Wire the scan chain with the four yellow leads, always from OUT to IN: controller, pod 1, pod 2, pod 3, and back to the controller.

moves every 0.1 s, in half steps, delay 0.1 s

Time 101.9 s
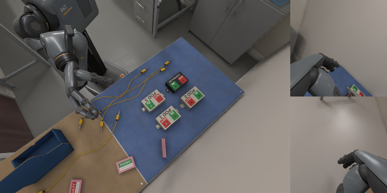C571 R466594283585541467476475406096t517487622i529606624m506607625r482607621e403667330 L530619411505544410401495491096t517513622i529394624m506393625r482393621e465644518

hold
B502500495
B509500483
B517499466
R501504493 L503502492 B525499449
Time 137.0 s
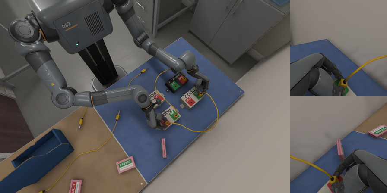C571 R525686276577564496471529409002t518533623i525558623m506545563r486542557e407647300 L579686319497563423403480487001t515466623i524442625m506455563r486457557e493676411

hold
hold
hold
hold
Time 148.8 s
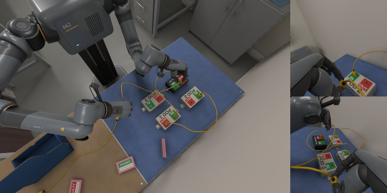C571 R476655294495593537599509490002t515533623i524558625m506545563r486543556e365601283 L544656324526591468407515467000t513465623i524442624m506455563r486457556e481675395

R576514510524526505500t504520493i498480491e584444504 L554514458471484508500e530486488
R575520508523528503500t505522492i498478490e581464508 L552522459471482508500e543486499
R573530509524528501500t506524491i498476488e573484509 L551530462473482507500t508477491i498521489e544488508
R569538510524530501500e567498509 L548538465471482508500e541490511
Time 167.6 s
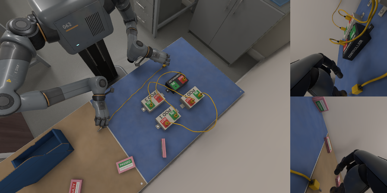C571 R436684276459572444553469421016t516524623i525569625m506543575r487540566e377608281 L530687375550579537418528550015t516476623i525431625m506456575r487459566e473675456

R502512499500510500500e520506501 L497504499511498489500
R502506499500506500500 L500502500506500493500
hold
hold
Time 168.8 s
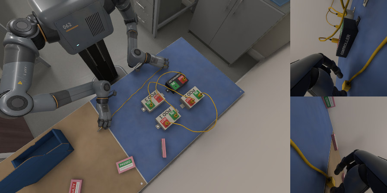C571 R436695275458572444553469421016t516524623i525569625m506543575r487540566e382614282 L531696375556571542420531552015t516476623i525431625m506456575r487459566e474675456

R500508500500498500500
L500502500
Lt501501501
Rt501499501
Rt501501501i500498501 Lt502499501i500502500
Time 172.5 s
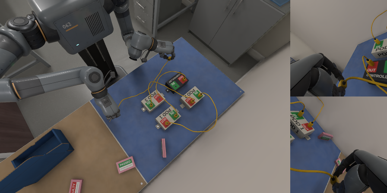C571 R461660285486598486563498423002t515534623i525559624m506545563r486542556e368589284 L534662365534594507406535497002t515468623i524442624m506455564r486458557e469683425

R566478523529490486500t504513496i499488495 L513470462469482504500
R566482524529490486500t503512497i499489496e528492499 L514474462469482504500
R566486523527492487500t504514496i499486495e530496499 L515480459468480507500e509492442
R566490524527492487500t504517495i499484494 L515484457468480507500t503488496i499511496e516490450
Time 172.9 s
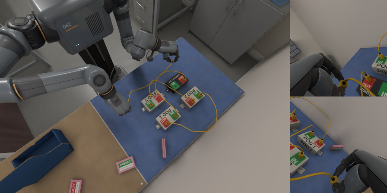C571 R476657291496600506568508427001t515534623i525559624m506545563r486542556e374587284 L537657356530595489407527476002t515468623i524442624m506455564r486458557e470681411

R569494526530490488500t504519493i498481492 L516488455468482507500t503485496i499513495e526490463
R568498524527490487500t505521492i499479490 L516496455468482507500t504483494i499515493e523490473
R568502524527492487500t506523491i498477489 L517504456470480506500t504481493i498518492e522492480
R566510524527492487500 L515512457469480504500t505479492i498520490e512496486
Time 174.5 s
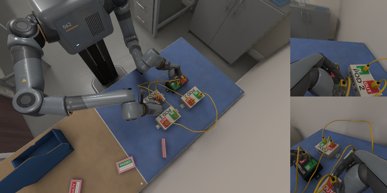C571 R514676306514570570587525457001t515534623i525559624m506545563r486543556e397616284 L544675334534570437429475434002t516468623i524442624m506455563r486457556e475682415

hold
hold
L500500500
hold
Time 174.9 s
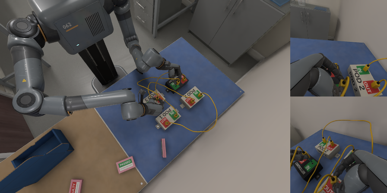C571 R514676306514570570587525457002t515534623i525559624m506545563r486543556e397616284 L544675334534570437429476434002t516468623i524442624m506455563r486457556e475682416

Lt502488497i499511496
hold
hold
hold
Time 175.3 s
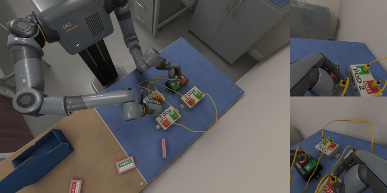C571 R514676306514570569587525457002t515534623i525559624m506545563r486543556e397616284 L544675334534570437429476434002t514467623i524442624m506455563r486457556e475682416

hold
hold
hold
R507502506 L501506502502500499500e509498505
R514506512 L502512506504500500500e516498513
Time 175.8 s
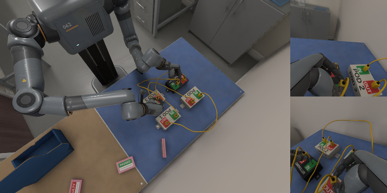C571 R514676306514570569587525457002t515534623i525559624m506545563r486543556e397616284 L544675334534570437429476434002t514467623i525442624m506455563r486457556e475682416

R517506515 L502512506e519498514
R514504514502498499500 L501510502502500499500e517498515
R513502510 L500514500e515498515
R510502509 L500516500e512498514
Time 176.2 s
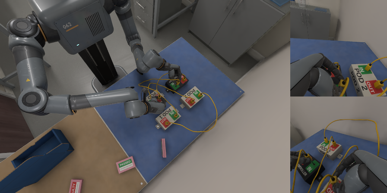C571 R517677309514570570587525458002t515534623i525559624m506545563r486543556e400617285 L544678334535571439429478433002t514467623i525442624m506455563r486457556e478681418

R507500506 L500510500e508498510
R504502505
R503504503
R501508502
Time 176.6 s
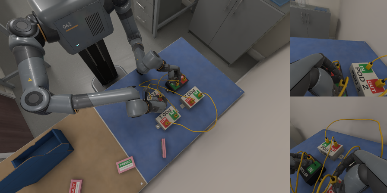C571 R518678310514570570587525458002t515534623i525559624m506545563r486543556e402617286 L544680334535571439429478433002t514467623i525442625m506455563r486457556e480681421

R500514500
R500516500
R500512500
hold
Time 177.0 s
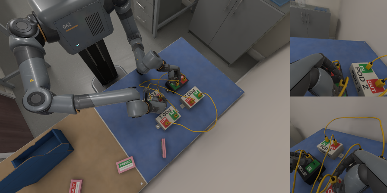C571 R519680310514570570587525458002t515534623i525559624m506545563r486543556e403619286 L544680334535571439429478433002t514467623i525442625m506455563r486457556e480681421

hold
hold
R500506500 L499508498e504498505
R500512500 L501514497e510498509
R499514503 L502514499e508498508
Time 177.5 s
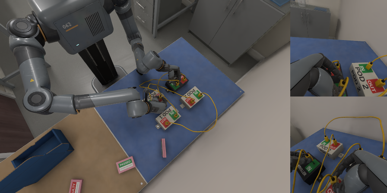C571 R519681310514570570587525458002t515534623i525559624m506545563r486543556e403619287 L544680334535571439429478433002t514467623i525442625m506455563r486457556e480681421

R501512502t503514496i499487496 L502512499t503487496i499513495e504500505
R501512502501500502500t504517494i499485494 L501512497t504484495i499515494
R501512502t504519494i499482493 L501512497t504482494i499517493
R501512502t504522492i498480491 L502512499t504480493i498520492
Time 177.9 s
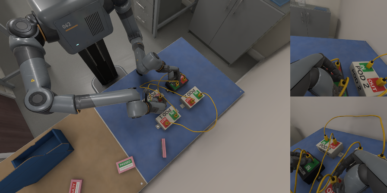C571 R518682310514570570587525458001t515534623i525559624m506545563r486543556e403620287 L544682334535571439429478433002t515467623i524442624m506455563r486457556e482681422

R501514502t505524491i498478490 L502512499t504477492i498522490
R501516502t505525490i498477489 L502514499t505475490i498524488
R501520502 L502516499t506474490i498524488
R499526503 L504520498
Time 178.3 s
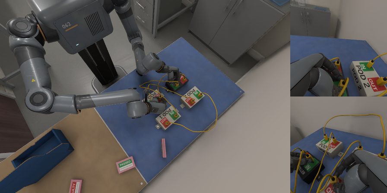C571 R519683310514570570587525458001t514534623i525558624m506545563r486543556e403621287 L544683334535571439429478433001t514466623i524443624m506455563r486457556e481681423

R496532502 L503522497
R494536502 L501528497
R493538503 L502532499
R493534503 L501532497
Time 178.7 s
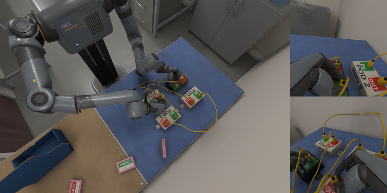C571 R518685310515570570587524458000t514535623i525559624m506545563r486543556e403622287 L544684334536570438429478433001t514466623i524443624m506455563r486457556e481681423

R493528503 L501528497
R493530503500500504500
hold
hold
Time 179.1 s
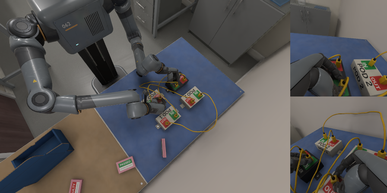C571 R518686310516569570587523457000t515536622i525559624m506545563r486543556e403623287 L544686334536570438429478433001t515467623i524443624m506455563r486457556e480681424

hold
R494526502 L501516497
R498510501 L502506499
R502496499 L502496499
R502494499 L500496500
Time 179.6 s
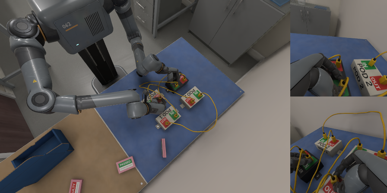C571 R518686310515570570587525458000t514535623i525559624m506545563r486543556e403623287 L544686334535571439429477433001t514467623i524443624m506455563r486457556e480681424

hold
hold
hold
R500504500t505518494i499482493 L500502500m500500501
R500508500t502506498i500494498 L500506500t505482494i499516493m500501503r500501503
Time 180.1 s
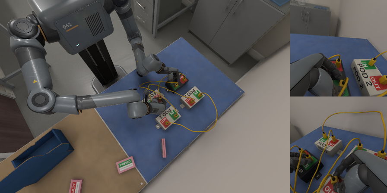C571 R518686310514570570587525458000t513535622i525559624m506545563r486543556e403622287 L544686334535571439429477433001t513466623i524443624m506455563r486457556e480681423

R500506500t500499500i500501500 Lt504498499i500500499m500500506r500501505
R499498498t500501500e504492498 L501498502t503501500i500497500m500501510r500503507
R498480496t500500499 L500480506500506500500t503508500i501491500m500501508r500501506
R493456494t500499500i500501500 L498458512500512500500t503514500i502485500m500500505r500501505e514496512
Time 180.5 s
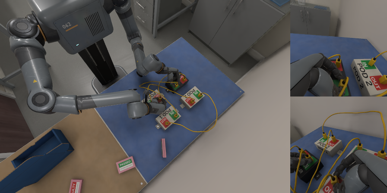C571 R518685310514570570587525458003t513533623i525561625m506545563r486543556e403621287 L544685334534571439429477434004t515468623i525440625m506456571r487459562e480681424

R487434495t500496500i500504500 L498438520500518500500t502517500i501486500m500500502r500501504e518496518
R477424497t502488501i501510500m500499505r500498504 L498428527500522500500t500509500i501492500r500501502e519494520
R468420502t502486501i501512500m500500506r500499505 L499424535500524500500t499502500i500498500e520494522
R461416505t503490500m500500506r500499505 L502420540500524500500e521494519
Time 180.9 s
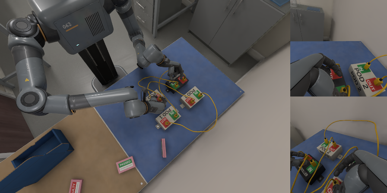C571 R516674309514570570587525457010t514529623i525566625m506544565r486543557e399615285 L544674338527571435421477443026t517483623i526425625m506456575r487460567e483680427

R454420510t502495500m500500506r500499505 L504422546500524500500e520492518
R448424515m500499505r500499505 L506422552500526500500t500499500e522492517
R442432517r500499504 L507430553500526500500e519492516
R441442520m500500502 L510438554500524500500e510496504
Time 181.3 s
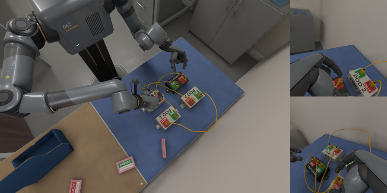C571 R506656311514570570587525457024t517519623i526574625m506544573r487541564e388605282 L544657348514571431412477458024t517482623i526425625m506456575r487460567e488679431

R449464519 L510458550500520500500e464514454
R455484516 L510478546500518500500e412524383
R467504509 L506504530502514499500e410516388
R480518504 L502522514502508499500e441506446
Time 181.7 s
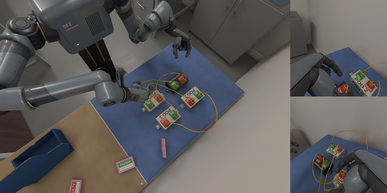C571 R495648315514570570587525457024t517518623i526574625m506544575r487540566e377599282 L546647359503571429406477473024t517482623i526425625m506456575r487460567e480681421

R493518505 L503520507502504499500e472502490
Le489500500
hold
L499502498
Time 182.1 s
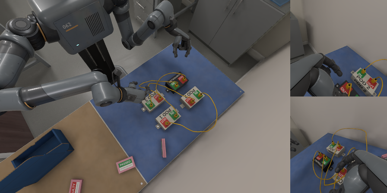C571 R493650316514570570587525457024t517518623i526574625m506544575r487540566e374600282 L546650361500571430405478478024t517482623i526426625m506456575r487460567e472682414

hold
hold
hold
hold
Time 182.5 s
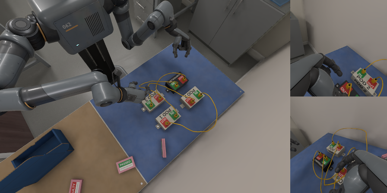C571 R492650315514570570587525458024t517518623i526574625m506544575r487540566e374600282 L546650361500571430405478478024t517482623i526426625m506456575r487460567e472682414

hold
hold
hold
R500500500
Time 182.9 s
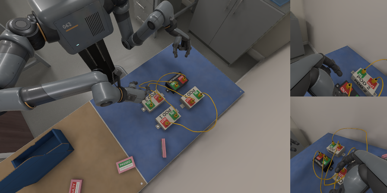C571 R492650316514570570587525458024t517518623i526574625m506544575r487540566e375600282 L546651361500571430405478478024t517482623i526426625m506456575r487460567e472682414

hold
hold
hold
hold
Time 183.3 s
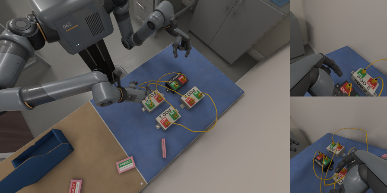C571 R493650316514570570587525458024t517518623i526574625m506544575r487540566e375600282 L546651361500571430405478478024t517482623i526426625m506456575r487460567e472682414

done
